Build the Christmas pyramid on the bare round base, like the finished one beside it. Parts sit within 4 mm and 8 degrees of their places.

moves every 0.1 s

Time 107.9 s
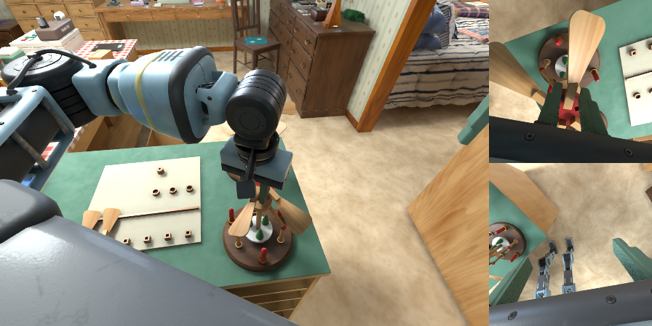C546 R597552307501600500592500461110e626517238 L506591316502600505409500541024e430539328

L495478501500494500500
L489474503500488500500e490483497
L478482505500478500500
L469495506499468500500
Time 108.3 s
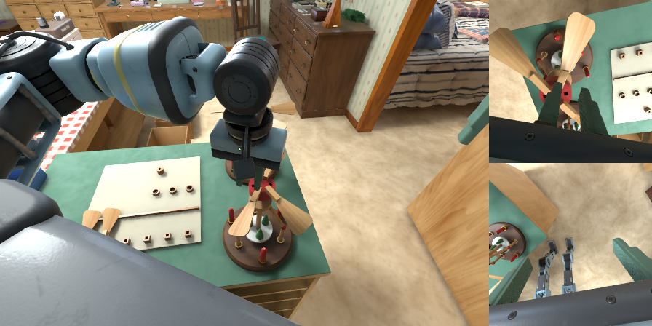C546 R597552307501600500592500461110e626517238 L503582317501600505404500529024e425534327

L465507507499464500500
L464513507499463500500
L464517506499462501500
L465519506499462501500e466507487
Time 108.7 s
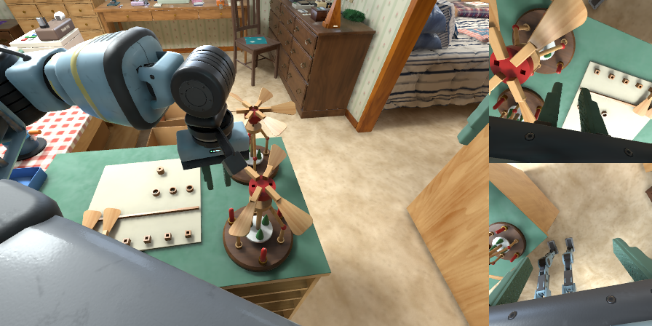C546 R597552307500600500592500461110e626517238 L486586320499600504405500469024e410537323

L465520506500463500500e465506484
L464520504500463500506
L464520504500462500500
L464521504500462500500
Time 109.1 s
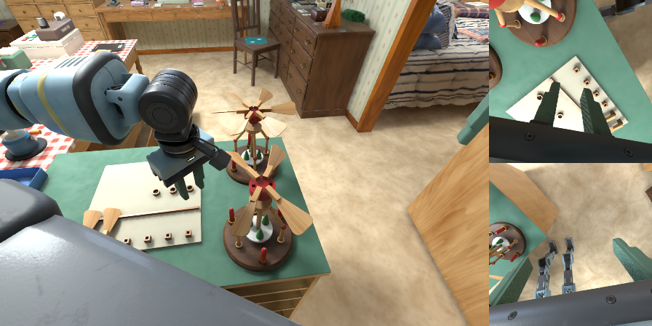C546 R598553307501600500592500461110e626517238 L471595322498600503436501424030e395541316

L465520503500463500500
L465520502500463499500
L464520502500462499500
L464520501499463500500
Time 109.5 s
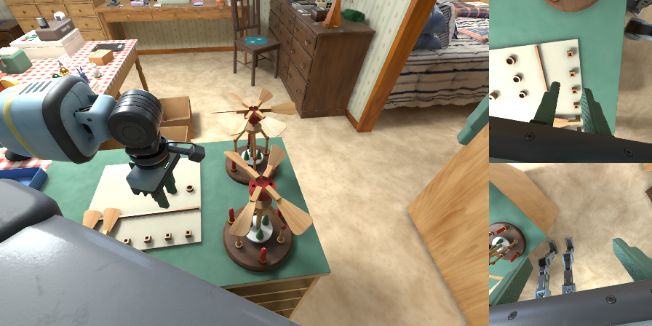C546 R598553307500600500592500461110e626517238 L456604323498600501486501401030e382545305

L465520501500463500500
L465520501500462500500
L464520500500462500500
L464519499501463500500
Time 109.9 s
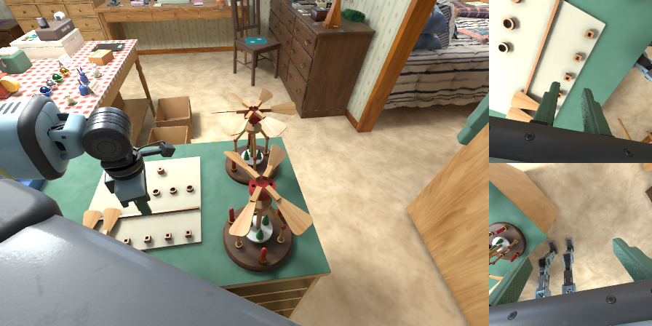C546 R598553307500600500592500461110e626517238 L442612324498600500534501406030e372546293

L464519499501463500500
L465520498500463500500
L465520498500463499500
L464520498501463500500
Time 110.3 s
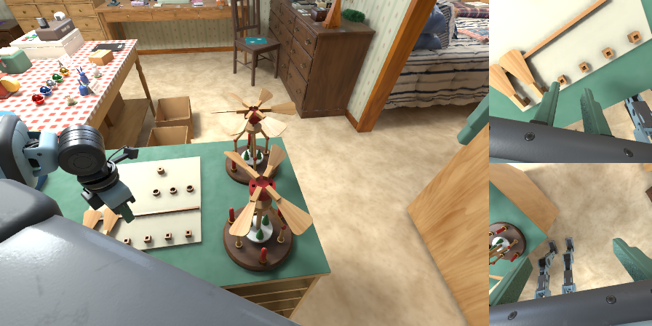C546 R598553307500600500592500461110e626517238 L425621323499600499583501444030e365544281

L464520497501463500500e489498476
L466520496500464500500e490500477
L470520497500468500500
L475518498501474500500
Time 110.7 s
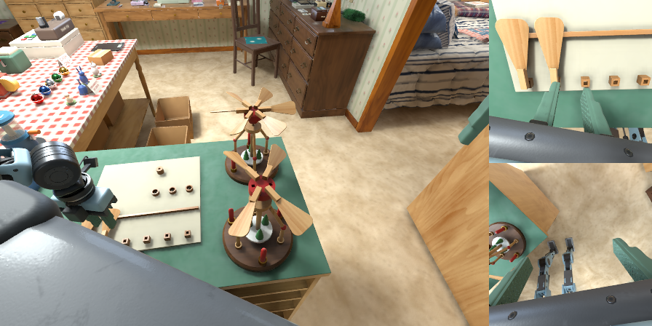C546 R597552307501600501592500461110e626517238 L411629321499600500600501493030e361543272

L482519497500482500500
L489516499500488500500
L495513499500494500500
L498509499
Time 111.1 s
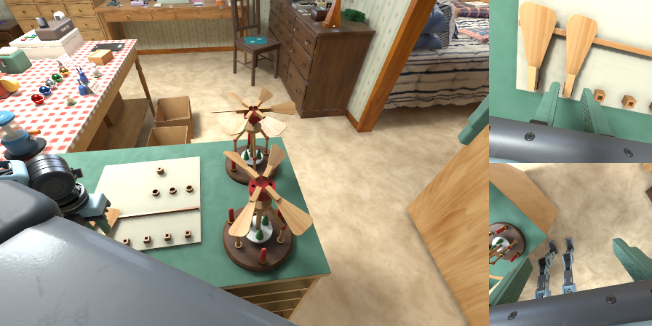C546 R597552307501600500592500461110e626517238 L405637320499600500599501513030e361543271

hold
L500501500500500501500
hold
L500500500500500500500
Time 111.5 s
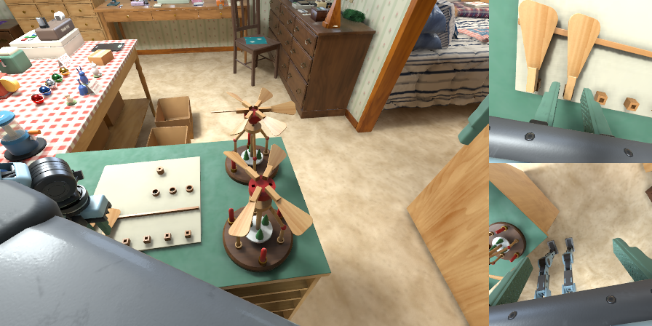C546 R597552307501600500592500461110e626517238 L405638320499600500599501514030e361543272

L500501500
L500505500
L501509500
L500511500
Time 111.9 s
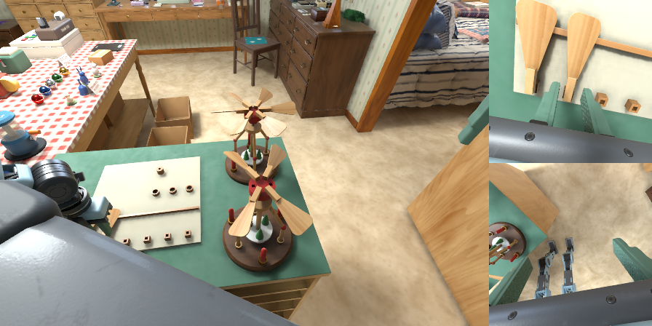C546 R597552307501600500592500461110e626517238 L405640320499600500599501513030e361543273

L500512500
L500510500
L500506500
L500503500
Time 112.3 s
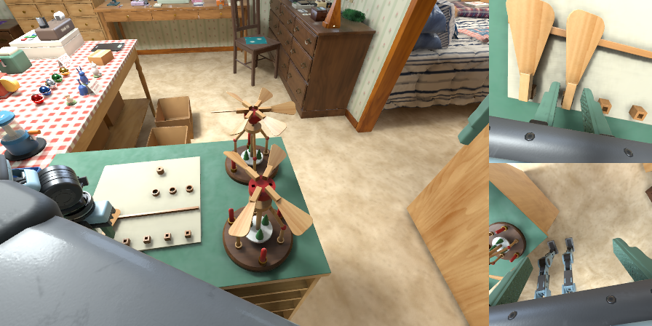C546 R597552307501600500592500461110e626517238 L405644320499600500599501514030e362544275

L500501500
hold
L500500500500500500470
hold
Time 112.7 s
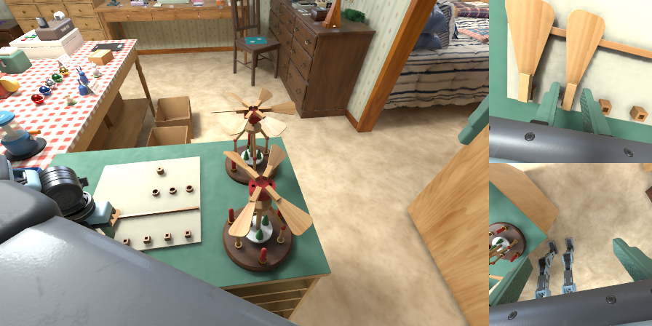C546 R597552307501600500592500461110e626517238 L405644320499600500599501514029e362544275

L500500500
hold
hold
hold
L500493500
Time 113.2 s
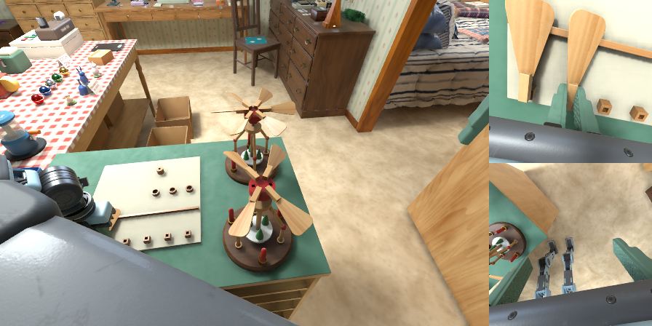C546 R597552307501600500592500461110e626517238 L405644320499600500599501514011e362544275

L500486500
L503478501500501500500
L508472501500503499500
L517467502500507500500
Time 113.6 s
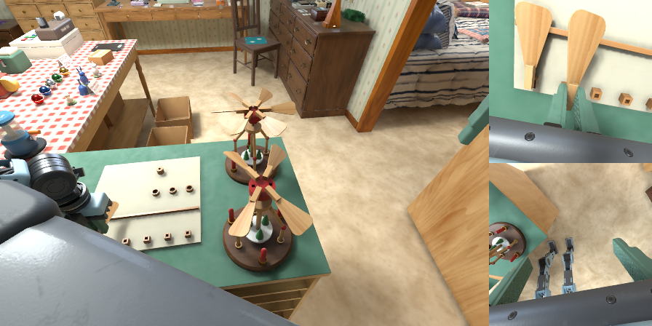C546 R597552307501600500592500461110e626517238 L407635320499600500599501512011e361543271

L527464503500511500500
L536463505500514500500
L541463505499516500500
L543464505499517500500
